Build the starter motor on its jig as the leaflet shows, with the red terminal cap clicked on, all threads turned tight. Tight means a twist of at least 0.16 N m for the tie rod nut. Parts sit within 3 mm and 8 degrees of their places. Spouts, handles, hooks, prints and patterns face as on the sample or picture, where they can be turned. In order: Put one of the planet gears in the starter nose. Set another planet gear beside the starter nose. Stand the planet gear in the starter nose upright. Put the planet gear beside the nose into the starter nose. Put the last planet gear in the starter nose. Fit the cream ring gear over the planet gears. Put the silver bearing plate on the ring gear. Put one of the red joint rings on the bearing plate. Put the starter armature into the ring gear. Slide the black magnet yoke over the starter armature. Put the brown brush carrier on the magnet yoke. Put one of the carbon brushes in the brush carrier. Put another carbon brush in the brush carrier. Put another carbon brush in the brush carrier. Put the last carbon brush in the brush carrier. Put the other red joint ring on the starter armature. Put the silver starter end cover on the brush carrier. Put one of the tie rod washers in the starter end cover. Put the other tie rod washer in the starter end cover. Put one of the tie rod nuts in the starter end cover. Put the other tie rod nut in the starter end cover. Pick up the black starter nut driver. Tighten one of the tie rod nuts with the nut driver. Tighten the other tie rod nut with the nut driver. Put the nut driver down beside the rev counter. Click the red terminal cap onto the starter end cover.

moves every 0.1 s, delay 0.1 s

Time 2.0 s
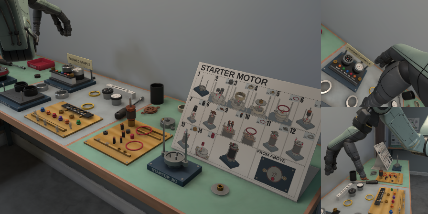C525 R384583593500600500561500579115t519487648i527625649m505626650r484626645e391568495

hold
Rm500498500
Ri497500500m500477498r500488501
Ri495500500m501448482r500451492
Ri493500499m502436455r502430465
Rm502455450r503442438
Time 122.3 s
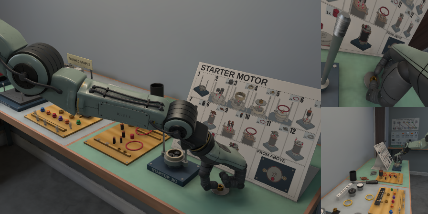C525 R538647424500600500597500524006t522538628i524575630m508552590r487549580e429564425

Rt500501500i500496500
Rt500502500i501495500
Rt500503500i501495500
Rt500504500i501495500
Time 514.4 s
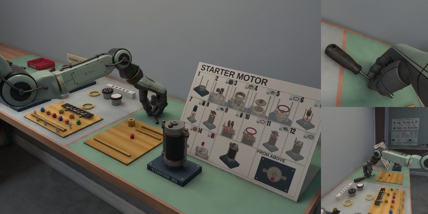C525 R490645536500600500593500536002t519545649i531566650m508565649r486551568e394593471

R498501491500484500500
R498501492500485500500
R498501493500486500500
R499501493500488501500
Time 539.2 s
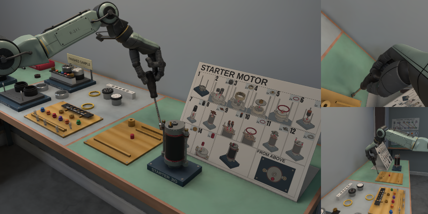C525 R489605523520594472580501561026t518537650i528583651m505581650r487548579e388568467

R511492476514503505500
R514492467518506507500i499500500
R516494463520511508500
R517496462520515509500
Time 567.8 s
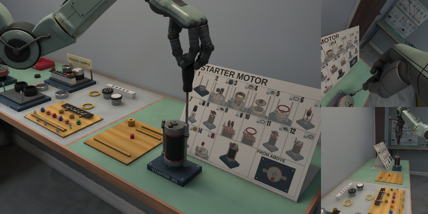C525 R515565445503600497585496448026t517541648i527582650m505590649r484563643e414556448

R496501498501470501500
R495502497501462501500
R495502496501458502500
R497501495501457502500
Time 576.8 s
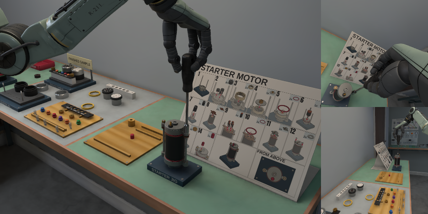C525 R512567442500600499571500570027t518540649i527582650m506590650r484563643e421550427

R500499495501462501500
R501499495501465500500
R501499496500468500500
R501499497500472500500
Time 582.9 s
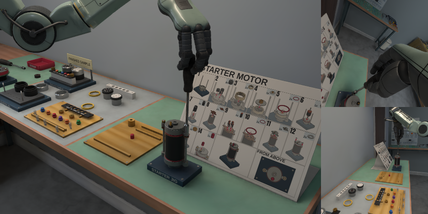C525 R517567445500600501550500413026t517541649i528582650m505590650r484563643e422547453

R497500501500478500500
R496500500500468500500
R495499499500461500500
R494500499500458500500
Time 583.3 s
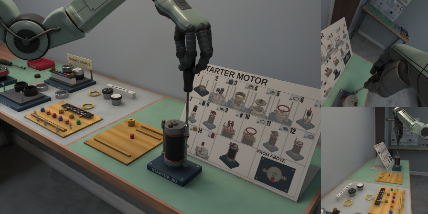C525 R516567445500600500578500438026t517541649i528582650m505590650r484563643e416555448

R494500498501457500500
R495500498501457500500
R496500497501458500500
R496500496501459500500
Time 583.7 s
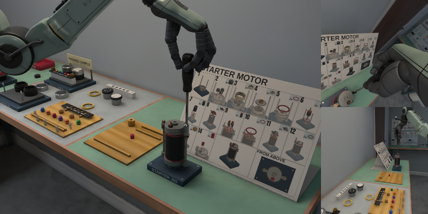C525 R514567444499600500600501498026t517541649i528582650m505590650r484563643e413558438

R497500495501459500500
R497500495501458500500
R498500494501458500500
R499500494501457501500
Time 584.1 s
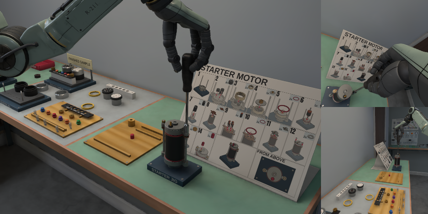C525 R512567443500600499582500557026t517541649i528582650m505590650r484563643e418553429

R500500494501459501500
R500499495501462501500
R501499495501464501500
R501499496501468500500
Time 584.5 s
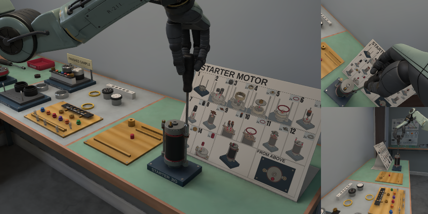C525 R512567441500600500541500591026t517541649i528582650m505590650r484563643e426543424

R501499497500473500500
R501499498500482500500
R500499499500492500500
hold
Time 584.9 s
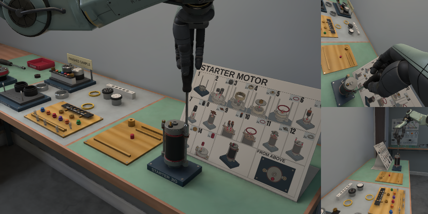C525 R513567439500600500500500600026t517541649i528582650m505590650r484563643e436529422

hold
Rt500503499i500499500m500498500
Rt500507499i500497500m500496500
Rm500496500
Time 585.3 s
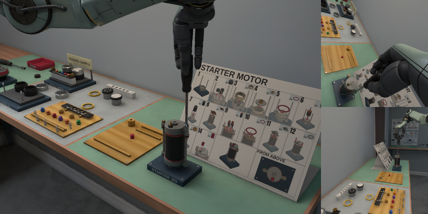C525 R513567439500600500500500600023t517543648i528581650m505589650r484563643e436529422

Rt501507499i500497500m500496500
Rt501508498i500497500m499496500
Rt502510498
Rt502511497i499497500m499495499
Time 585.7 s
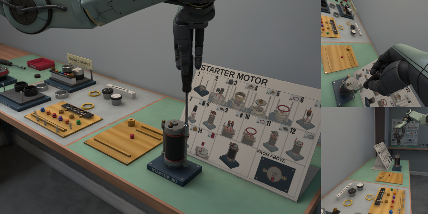C525 R513567439500600500500500600020t517545649i528579650m505589651r484563643e436529422

Rt502512497i499497500m500494499
Rm501493498
hold
hold
R500500501500510500500
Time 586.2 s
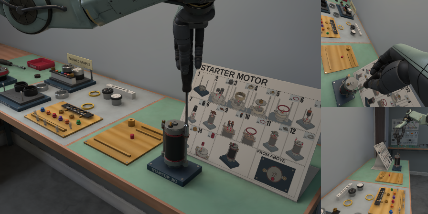C525 R513567439500600500500500600019t518547649i527580651m504589651r484563643e436529422

R499501503500522500500
R498501504500529500500
R498501504500534500500
R499501505500537500500
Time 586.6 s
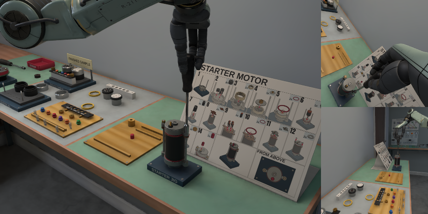C525 R512567440500600500534500594019t518547649i527580651m504589651r484563643e427542424

R500501506500540500500
R500501506499542500500
R501501506499542500500
R502500505500542500500
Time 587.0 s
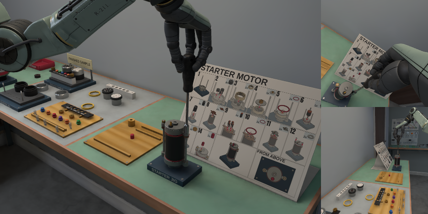C525 R512567442499600500582500558019t518547649i527580651m504589651r484563643e416554430

R503500505500542500500
R504501504499542500500
R505501504499541500500
R505500503499542500500
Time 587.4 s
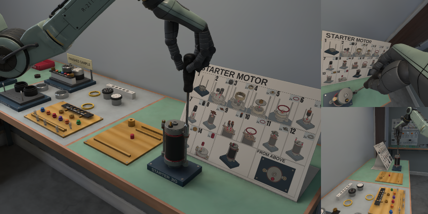C525 R513567444499600501600500505019t518547649i527580651m504589651r484563643e413558437

R505500502499543500500
R505501501499543500500
R506500501499542501500
R505500500499537501500
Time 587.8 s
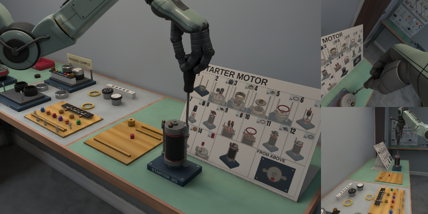C525 R516567445501600502583500444019t518547649i527580651m504589651r484563643e415555447

R504500499498530501500
R502500499499518501500
hold
R500500500500501500500
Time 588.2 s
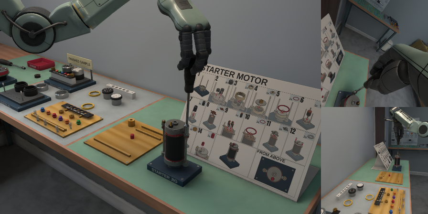C525 R517567445500600501551500414019t518547649i527580651m504589651r484563643e422547453

hold
hold
Rt499491501i500503500m501501499
Rt500493501m502503499
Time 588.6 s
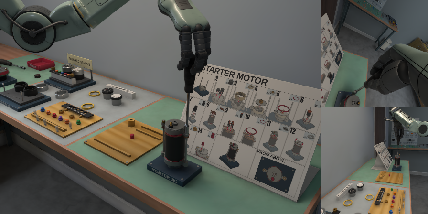C525 R517567445500600501550500413019t518547649i527580651m504589651r484563643e422547453

Rt500493500m502503499
Rt500493500i500503500m501501500
Rt499498499i500501499m499499500
Rt500501499
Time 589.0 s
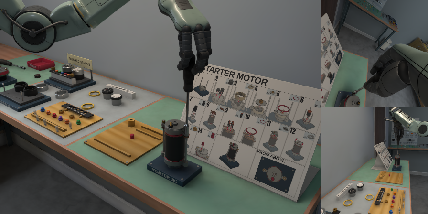C525 R517567445500600501550500413030t518538649i527583651m506592650r484563643e422547453

Rt500503499i500499499m499499500
Rt500503500i500499500
hold
hold
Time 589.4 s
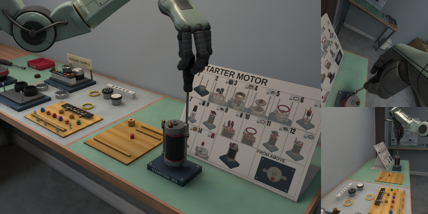C525 R518567445500600501550500413028t518539648i527583650m505590650r484563643e422547453

hold
hold
R498500501500490500500
R497500501500478500500
R495500500500468500500
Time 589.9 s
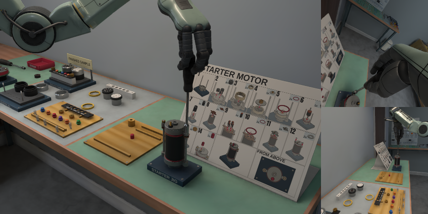C525 R517567445500600501555501417027t518541649i527582650m505590650r484563643e421548452

R494499499500461500500
R494500498500458500500
R495500498501457500500
R496500498501458500500
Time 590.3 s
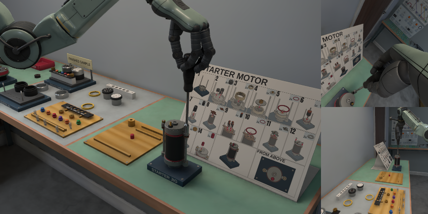C525 R515567445499600500591500458027t517541649i527582650m505590650r484563643e414556445

R496500497501459499500
R496501496501459500500
R496500495501458500500
R497499495501458500500
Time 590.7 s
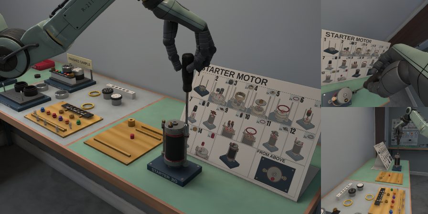C525 R513567444500600499598500521027t517541649i527582650m505590650r484563643e413557435

R498500494501458501500
R499500494501457501500
R500500494501459501500
R501499495501462501500
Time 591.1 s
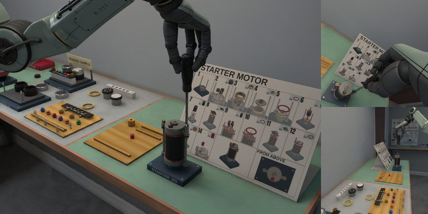C525 R512567442500600499565501576027t517541649i527582650m505590650r484563643e421550427

R501499495501464500500
R501499496501468500500
R501499497500473500500
R501499498500482500500
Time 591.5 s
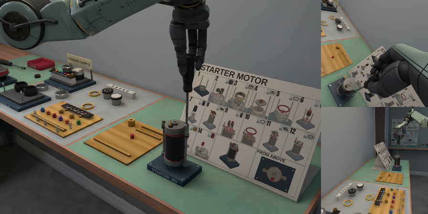C525 R513567439500600500511500599027t517541649i527582650m505590650r484563643e434532422

R500500499500492500500
R499500500
hold
Rt500502500i500498500m500498500
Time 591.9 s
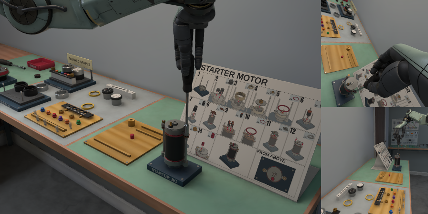C525 R513567439500600500499500600027t517541649i527582650m505590650r484563643e436529422

Rt501507499i500497500m500496500
Ri500497500m500496500
Rt501508499i500497500m500496500
Rt501509498m500496500
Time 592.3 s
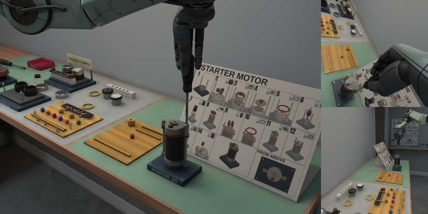C525 R513567439500600500500500600022t518543649i527580650m505589650r484563643e436529422

Rt501511497i501497500
Rt501513496m500495499
Rm501494499
Rt500512496i500497500m501493498
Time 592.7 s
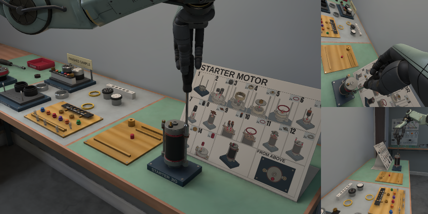C525 R513567439500600500500500600020t519546649i528580651m505589651r484563643e436530422

hold
hold
R499500501500511501500
R499500502500522501500
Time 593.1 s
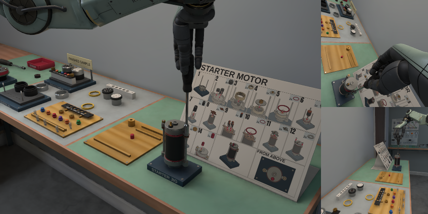C525 R513567439499600500506500600019t519547649i528580651m505590651r484563643e434532422

R498500503499529500500
R498500504499534500500
R499500506500537500500
R500501506500539500500
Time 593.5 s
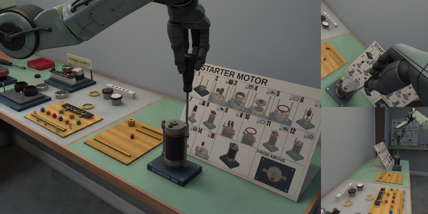C525 R512567441499600500553500585019t518547649i528579651m505590651r484563643e424546425

R500501505500541500500
R501500505500542500500
R502500505499543500500
R503500505499542500500
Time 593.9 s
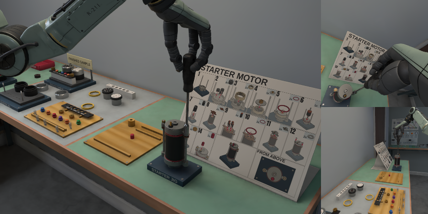C525 R513567443499600501590500544019t518547649i528579651m505590651r484563643e416554430

R504500505499541500500
R504501504499541500500
R505500503499542500500
R505500502499542501500
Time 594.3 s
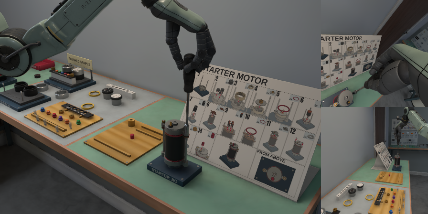C525 R514567444500600501598500481019t518547649i528579651m505590651r484563643e412558440

R506501502499542501500
R506501501499542501500
R505500500499537501500
R504500500499530501500
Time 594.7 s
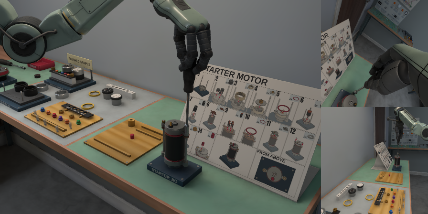C525 R517567445501600501568500427019t518547649i528579651m505590651r484563643e417553449

R502500500499518501500
R500500500500507501500
hold
hold
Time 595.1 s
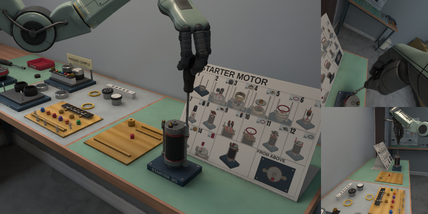C525 R517567445500600500550500413019t518547649i528579651m505590651r484563643e422547453

Rt499497500i498503500m500500499
Rt500496499
Rt501497499i498503500
Rt502497499i499503500
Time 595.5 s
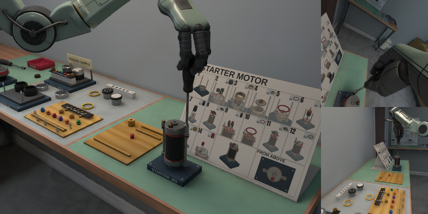C525 R517567445500600500550500413025t519543648i527582651m505590650r484563643e422547453

R500499500t501495500i500503500
Rt499497501i501501500
Rt498500501
Ri501499499
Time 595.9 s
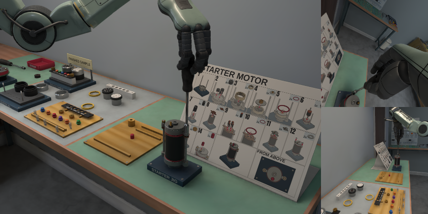C525 R517567445500600500550500413029t519539648i527585651m505590650r484563643e423547453

hold
Ri500499499
Ri500499500
Ri500499500
R500500500500498500500
R499500500500489500500
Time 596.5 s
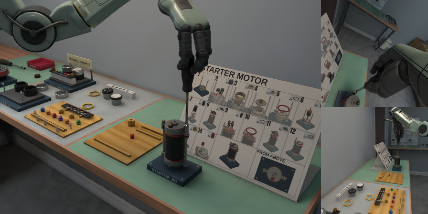C525 R517567445500600500551500414027t518541649i527583650m505590650r484563643e422547453

R497500500500479500500
R495500500500469500500
R494500500500461500500
R495500499501458499500
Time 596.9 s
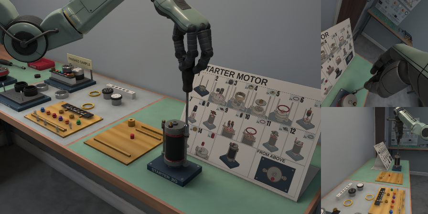C525 R516567445499600500578501438027t518541649i527583650m505590650r484563643e418552450

R495500498501458499500
R495500497501458500500
R496500497501458500500
R496500496501459500500
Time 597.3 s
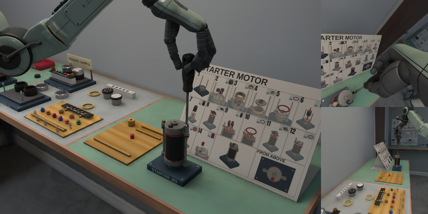C525 R514567444500600500600500497027t518541649i527583650m505590650r484563643e413558440

R497500495501459500500
R497500495501458500500
R498500495501457500500
R499500494501457501500
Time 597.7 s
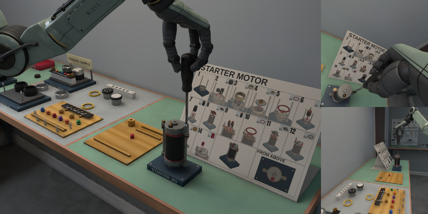C525 R512567443500600499582500557027t518541649i527583650m505590650r484563643e416555431

R500499494501459501500
R500499495501462501500
R501499495500465500500
R501499496500468500500
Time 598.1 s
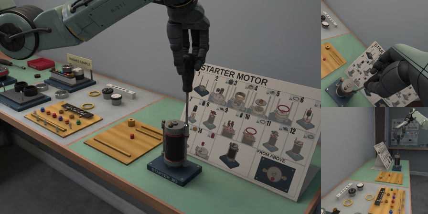C525 R512567440500600500534500594027t518541649i527583650m505590650r484563643e427543424

R501499497500472501500
R501499498500482500500
R500500499500493500500
R499500500
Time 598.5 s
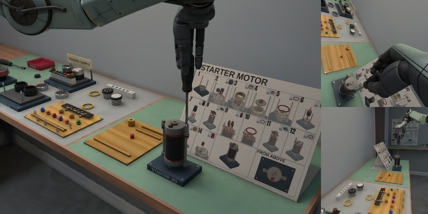C525 R513567439500600500500500600027t518541649i527583650m505590650r484563643e435530422

R500499500500500500500
hold
Rt500502500m500498500
Rt501507499i500497500m500496500
Rm500496500
